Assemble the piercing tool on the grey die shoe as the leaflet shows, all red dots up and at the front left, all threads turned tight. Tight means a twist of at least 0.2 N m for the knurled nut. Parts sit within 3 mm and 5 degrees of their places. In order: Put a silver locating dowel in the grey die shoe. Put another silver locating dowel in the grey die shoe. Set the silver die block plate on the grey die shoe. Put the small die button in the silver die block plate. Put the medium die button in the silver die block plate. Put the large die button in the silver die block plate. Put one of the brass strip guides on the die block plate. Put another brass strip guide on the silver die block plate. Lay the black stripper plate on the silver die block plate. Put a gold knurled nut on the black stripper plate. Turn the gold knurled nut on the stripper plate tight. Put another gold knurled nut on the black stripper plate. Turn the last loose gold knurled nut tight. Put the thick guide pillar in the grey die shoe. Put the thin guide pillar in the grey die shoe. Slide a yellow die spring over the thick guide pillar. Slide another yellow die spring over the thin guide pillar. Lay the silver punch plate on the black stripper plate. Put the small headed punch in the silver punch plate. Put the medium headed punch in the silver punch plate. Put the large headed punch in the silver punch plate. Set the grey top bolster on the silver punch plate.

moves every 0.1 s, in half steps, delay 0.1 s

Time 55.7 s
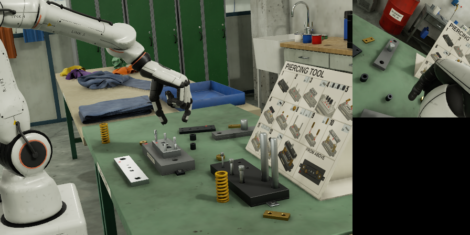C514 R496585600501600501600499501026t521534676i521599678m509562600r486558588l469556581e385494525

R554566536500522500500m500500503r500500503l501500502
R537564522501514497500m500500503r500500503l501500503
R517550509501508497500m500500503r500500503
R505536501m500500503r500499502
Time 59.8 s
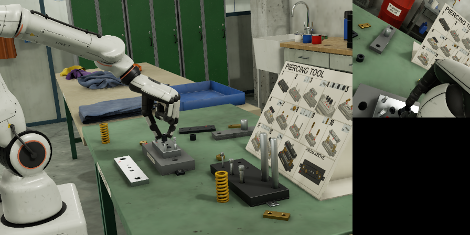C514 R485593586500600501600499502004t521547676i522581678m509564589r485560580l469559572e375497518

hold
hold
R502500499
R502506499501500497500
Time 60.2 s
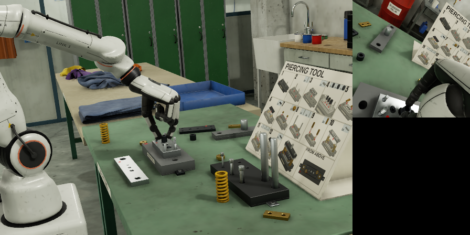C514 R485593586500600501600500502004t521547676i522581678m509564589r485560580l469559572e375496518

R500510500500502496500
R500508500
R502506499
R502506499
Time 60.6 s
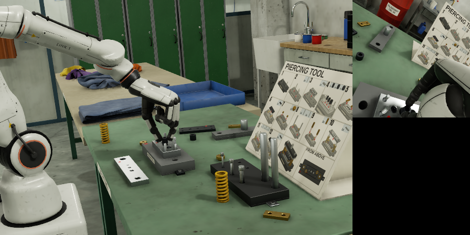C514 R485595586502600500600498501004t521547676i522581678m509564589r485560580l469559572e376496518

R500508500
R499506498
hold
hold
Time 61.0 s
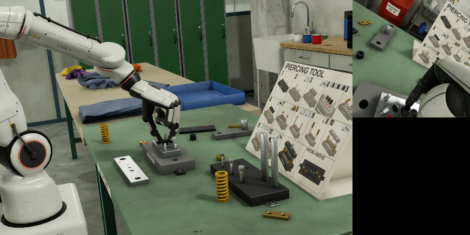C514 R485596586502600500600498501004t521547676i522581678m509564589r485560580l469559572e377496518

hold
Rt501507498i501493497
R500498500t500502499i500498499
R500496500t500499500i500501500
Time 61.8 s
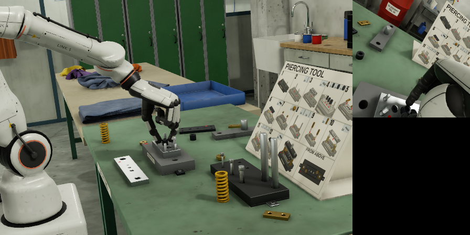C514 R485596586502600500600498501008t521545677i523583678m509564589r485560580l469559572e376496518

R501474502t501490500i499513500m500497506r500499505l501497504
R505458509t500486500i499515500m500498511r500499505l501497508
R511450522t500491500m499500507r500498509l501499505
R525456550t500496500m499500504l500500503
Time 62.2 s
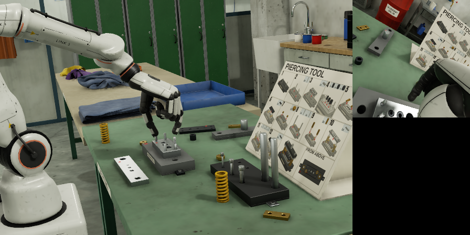C514 R486589588502600501600498501026t521532677i521599678m509562598r486559585l469556578e375497517

R537474578m500500503r500499507l501500502
R544490593499498503500m500500503r500500503l500500502
R545500594m500500503r500500503l501500502
R544512593m500500503l500500502
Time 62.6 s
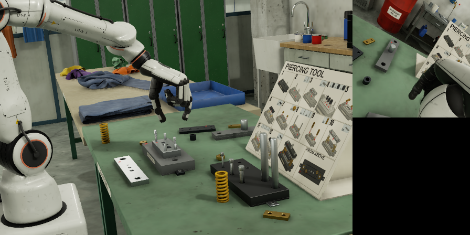C514 R494584605501600500600499502030t521531677i521602678m509562602r486557593l469556581e387493526

R542526589m500500503l501500502
R541540585
R539548581l501499501
R532552565504498500500l500499501
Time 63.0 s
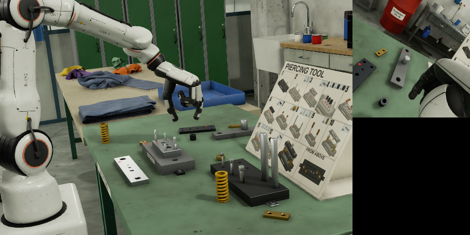C514 R503591625500600499600500502030t521531677i521602678m509562605r486557594l470556583e403494543

R521550543
R511540522
R503530505
R499514498
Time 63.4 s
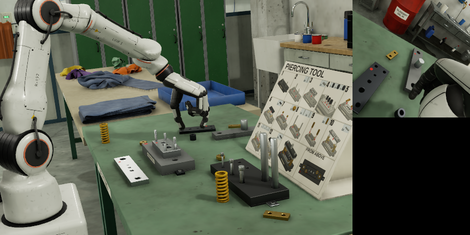C514 R508601634500600500600500503030t521531677i521602678m509562605r486557594l469555584e412497554

hold
hold
R500498496500500500500
hold
hold
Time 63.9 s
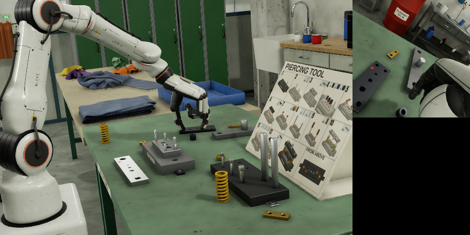C514 R508602634500600500600500503030t521531677i521602678m509562605r486557594l469555584e412497555

R499498498
hold
R499504498t500505500i500494500
R498516497
R498524497t500505500i500494500
R498522497t500504500i500494500
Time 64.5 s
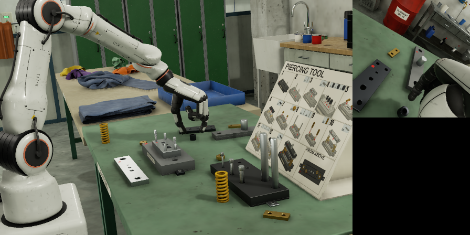C514 R507605634500600500600500502023t521535677i521597678m509562605r486557594l469555584e413497555

R499514498t500504500i500494500
R499506498t500504500i500493500
Rt500504500i501493500
R498498497t500504500i501493500
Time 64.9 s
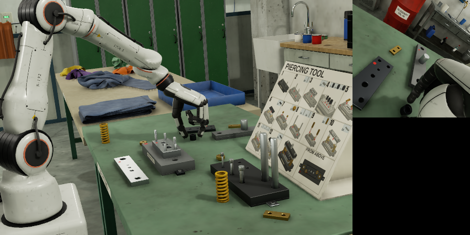C514 R507608634500600500600500503015t522540677i522590679m509562605r486557594l469555584e414498556

Rt500504500i501493500
Rt499504500i500493500
Rt499505500
Rt500503499i500495498r500500499l501500500
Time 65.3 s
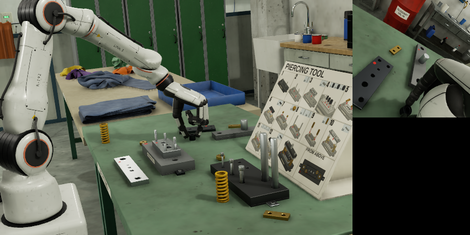C514 R507608634500600500600500503008t521543677i522583679m509562605r486557594l469555584e414498556

R498498497t501507498i501492497m500500497r500501496l501501498
Rt502510497i502489496m500499495r500500496l501501496
Ri502491497m500500495r500500496
Rt501512497i502489497m500500495r500500496l501501496
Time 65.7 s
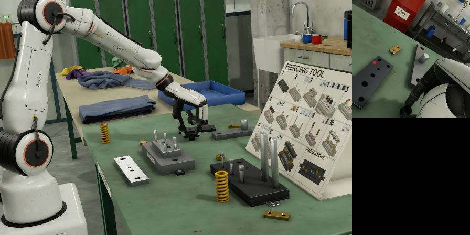C514 R507608633500600500600500503007t522543677i523582678m509562601r486557591l470556581e414498556

R501494497m500500496r500500496l501501497
R500482496m500500496r500501496l501501497
R497466490m500500496r500501496l500501497
R489452474m500500496r500501496l500501497
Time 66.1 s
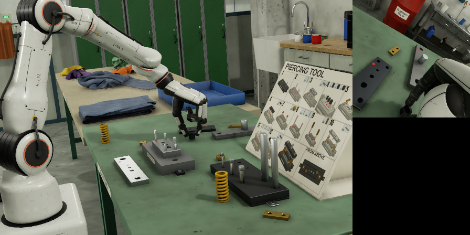C514 R507606633500600500600500502007t521544677i523582679m509562596r486558586l470558577e413498556

R481444453m500500496r500501496l500501497
R474438434m500500496r500501496l500501497
R471440420
R467446410m500501497r499502498
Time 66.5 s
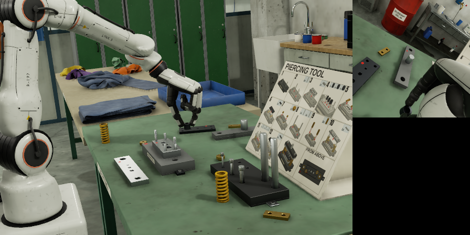C514 R503593622501600501600499503007t521544677i523582679m509562591r486559581l469559573e405494545

R465454407
R463468403
R464482400
R463498399
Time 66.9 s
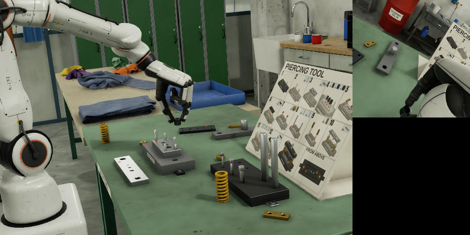C514 R495585602501600502600499503007t521544677i523582679m509563589r486560580l469559573e390493529

R463512403
R469524416497502502500
R477532437
R487534463
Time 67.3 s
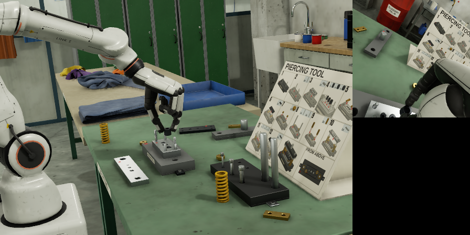C514 R488588583501600501600499502007t521544677i523582679m509563589r486560580l469559573e374497518

R496528486
R500514496
R499504498t502511497m500501500r500501499
hold
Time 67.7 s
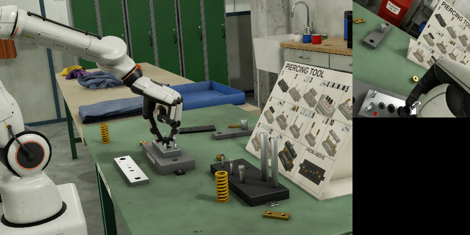C514 R487593579500600500600500502007t521544677i523582679m509563589r486560580l469559573e371497518

hold
hold
hold
R503500501
hold
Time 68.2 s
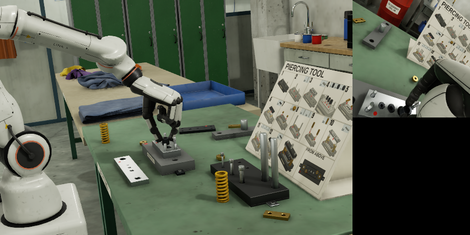C514 R487593579500600500600500502008t522544676i523582679m509564589r486561579l469559572e372497518

hold
hold
R500502500501500497500
R503506501500500496500
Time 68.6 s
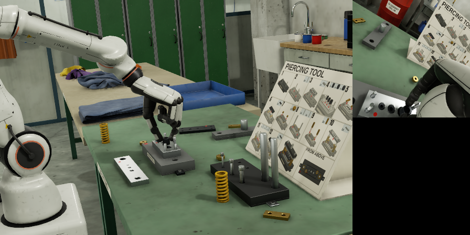C514 R487593580500600500600500502008t522544676i523582679m509564589r486561579l469559572e372497518

R505508501
R504508502499502498500
R500506500
R499506498
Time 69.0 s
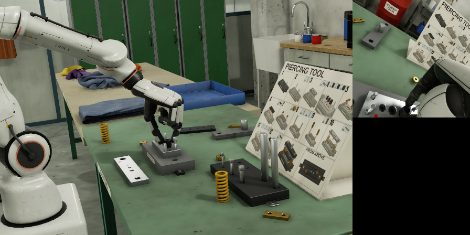C514 R488595580502600499600498501008t522544676i523582679m509564589r486561579l469559572e373497519

R501508497
R501508497
R500506500
hold
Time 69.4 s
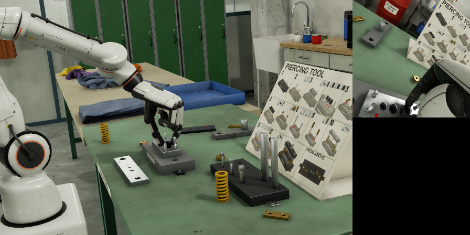C514 R488596580502600499600498501008t522544676i523582679m509564589r486561579l469559572e374497519

R500498500
hold
Rt501506499i500495498
Rt500501500i500499500
R500496500t500499500i500501500
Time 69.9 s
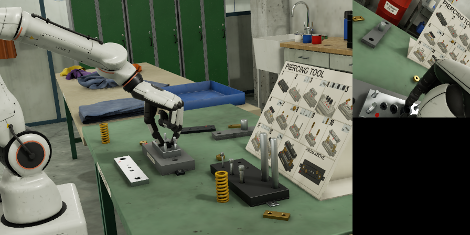C514 R488596580502600499600498501008t522544676i523582679m509564589r486561579l469559572e374497519

Rt500499500i500501500
R499496498t500498500i500502500
R501496497t500497500i500503500
R501490497t500492499i499512499m500497504r500498505l501498503
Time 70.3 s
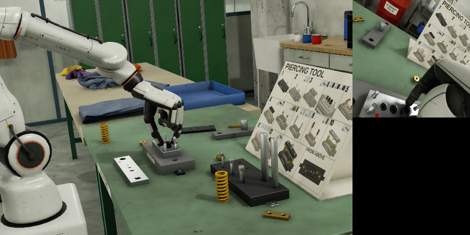C514 R488596580502600500600498501011t521542677i523584679m509564589r486561579l469559572e374497519

R500482500t500488500i499516499m500499505l501497505
R500478500t500489500i499515499m500499511r500496506l501497508
R499480498t500495500i499508500m499501507r500499508
R499486498t500501500m499500508r500499506l500500504
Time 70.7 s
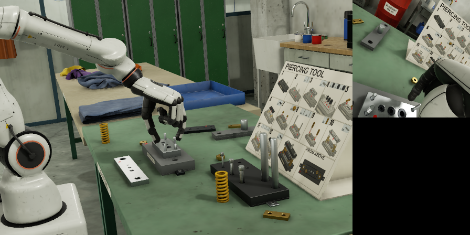C514 R488593580503600500600497501029t521530677i522599678m509562595r486558585l470556578e372497518

Rm500499505r500501505l500500502
R502498499i500499500m500499505r500500503l500500503
Rm500500503r500500503
Rl501500502
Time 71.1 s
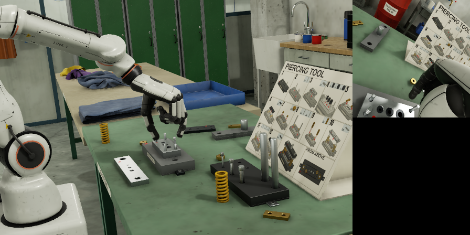C514 R488591580502600500600498501030t521531677i521602678m509561604r486557592l469556583e372497518

Rt500499500i500502500
Rt499489502i499513502
Rt499473502i499527502
Rt500463500i500539498
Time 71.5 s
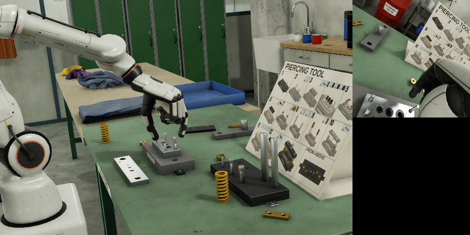C514 R488591580502600500600498501041t521524678i521611680m509562605r486557594l470556584e372497518

Rt501471498i501528497
Rt501479496i501518496
hold
hold
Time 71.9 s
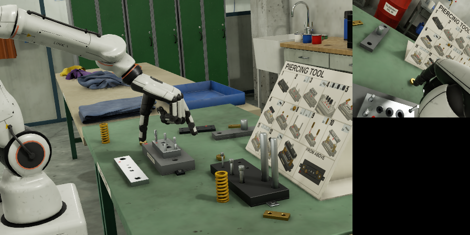C514 R488591580502600500600498501095t522488676i521647677m509562605r486557594l470556584e372497518

hold
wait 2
R499490498t500505502i500494502
R501482495500502500500t500513502i500486502
R505482481500510500500t500517501i500482501
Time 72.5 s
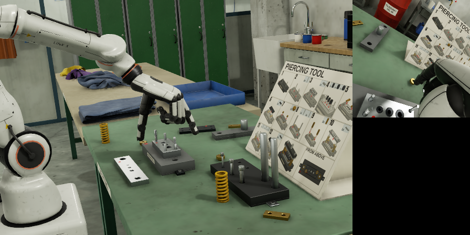C514 R488590580502600499600498501098t522485675i521647676m509562605r486557594l470556584e372497517

R509486464500518500500i500488500
R514490450502524499500t500509500i500490500
R519496438500530500500t500510500i500488500
R520500432500534500500t500514500i500488500
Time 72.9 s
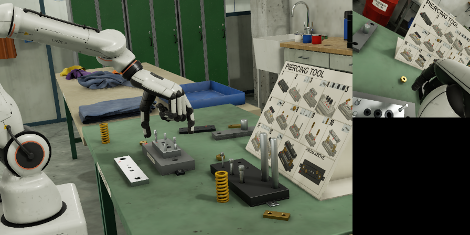C514 R490587573503600500599497489071t522503677i521628678m509562605r486557594l470556584e369498518

R521500429500536500500i500488498
R520500425498538501500t500509500i500488489
R522500427497536499500t500509494i501488482
R522502427497536499500t500510487i502489482
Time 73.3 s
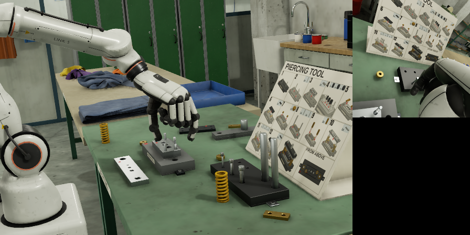C514 R494587557502600501593499463048t522517677i522610674m509562605r486557594l470556584e369497522

R523502426498538501500t500508486i502490490
R526500426498538501500t500503491i501496496
R527500428497538499500t501506489i500497499
R530500429497540499500t501505492i500498500
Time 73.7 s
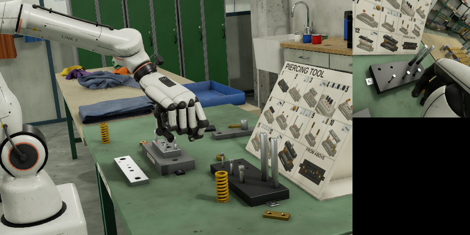C514 R499587541501600501579500439030t522528662i524597657m509562605r486557594l470556584e373496527

R532500429497540499500t501507494
R535500430497538499500t500500502i500498499m500500499r500500499
R537500434498538501500t500499500i500499500m500500501r499500500
R540500434498538501500t501504500m500500501r499500500
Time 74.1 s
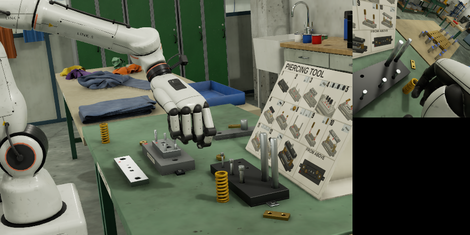C514 R506587526502600501558500418023t523535655i524595656m509562605r486557594l470556584e383494531

R543500435496538500500t501503498m500500501r500500501
R544500437496538500500
R546502440497538499500t500502499i500497499m500500498r500500499l500500499
R549502441498538501500t500502500i500499500m500500499r500500499l500499500
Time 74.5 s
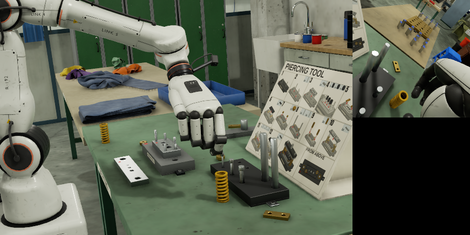C514 R515587512501600501532500405021t524536654i524595657m509562606r486557594l470556585e399493534

R551500442498538501500i500498499
R552500443497536499500i500501500m500500501r500500501l501500501
R552500446499536498500
R552500446499536498500
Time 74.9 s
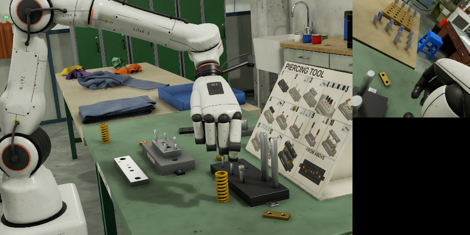C514 R526587499501600500503500400018t524538655i524594656m509561605r486557593l470555585e419496533

R552502446498536501500
R550512447498534501500
R548522448499534498500
R543536456499530498500
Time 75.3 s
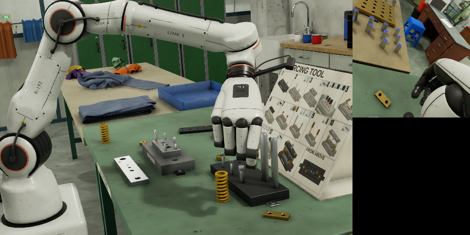C514 R537589487500600500475500403018t524539654i524595656m509561605r486557594l470556585e439505530

R536548462500524500500
R524556474500516500500
R514556485499510498500
R506546494
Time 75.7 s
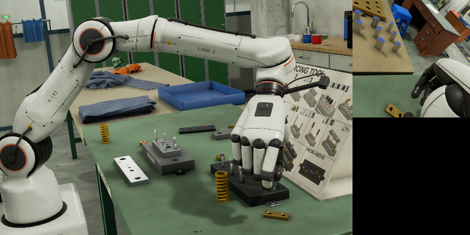C514 R545599478500600501457500410018t524539654i524595656m509561605r486557594l470556585e454516525

R501538497
R497524499499500498500
R498516501
R498508501
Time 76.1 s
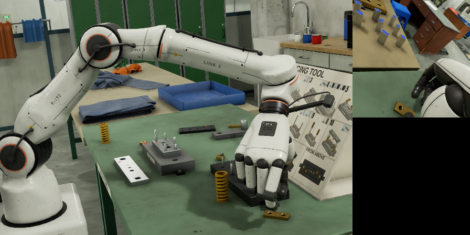C514 R546608477500600500455500411018t524539654i524595656m509561605r486557594l470556585e457519525

R498502501
hold
hold
hold
hold
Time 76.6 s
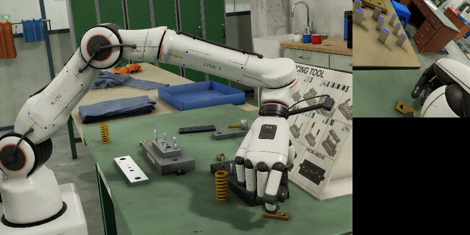C514 R547609477501600500455500411018t524539654i524595656m509561605r486557594l470556585e457519525

R497496502
hold
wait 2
R496510500t500505500i500495500
R493520500500502500500
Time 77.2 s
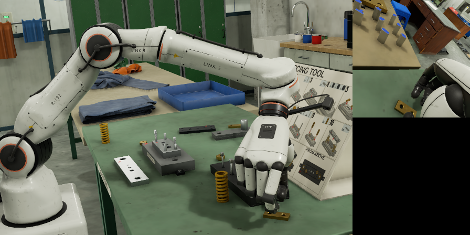C514 R546609478501600500455500411018t524539654i524595656m509561605r486557594l470556585e457519525

R495524499
R497518499i501495500
R498510501
Rt501501500i501495500
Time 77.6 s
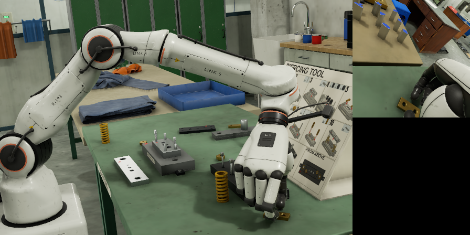C514 R546614477500600500454500411011t524543655i525590656m509561605r486557594l470556585e458520524

Rt500503500i500495500
Rt500503500i500495500
Rt500504500i500495500
Rt500504500i500500499
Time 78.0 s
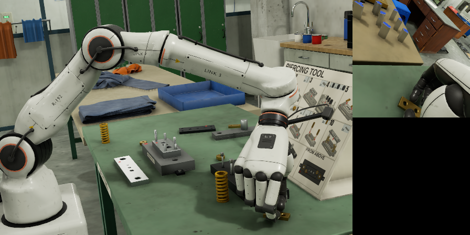C514 R546614478500600500454500411005t524546655i525584657m509561605r486557594l470556585e458520524

Rt501503499i501496498m500500499r500500499l500500499
Rt501507496i502492495m500500496r500500496l500500496
Rt501511494i502487493m500499495l501500496
Ri502488494m500500495r500500496l501501496
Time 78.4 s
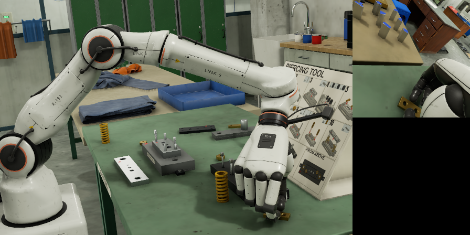C514 R546614478501600500454500411005t524546655i526583657m509562604r486557593l470556584e458520524

Rt501513494i502487494m500500495r500500496l501501496
Rm500500496r500500496
Rm500500496r500501496l500501497
R497492499m500500496r500501496l500501497
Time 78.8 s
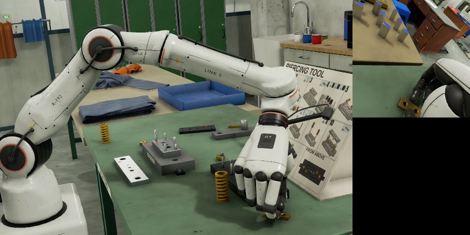C514 R546614478501600500454500411005t524546655i525583657m509561597r486557587l470557578e458520524

R498476501m500500496r500501496l500501497
R497456502500498500500m500500496r500501496l500501497
R494434506500494500500
R490418515500488500500m500502498r499502498l500501498
